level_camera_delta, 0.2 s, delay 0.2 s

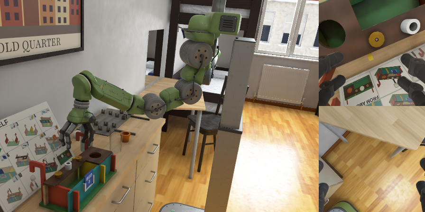R 352 461 2100, -25 90 36, 88 5 48, 126, tips 18 -74 147, 18 74 147, -18 74 147, -18 -74 147. L -291 529 1017, -9 99 -13, -64 -16 -75, 77, tips 19 46 146, 18 -47 147, -18 -46 147, -18 46 147. Base. Camera 686, 3 32 95, 100 -9 0

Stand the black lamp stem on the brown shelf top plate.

R500500500t500500500i500500500m500500500r500500500 L494486509497466512501t500500500i500500500m500500500r500500500 B500500500
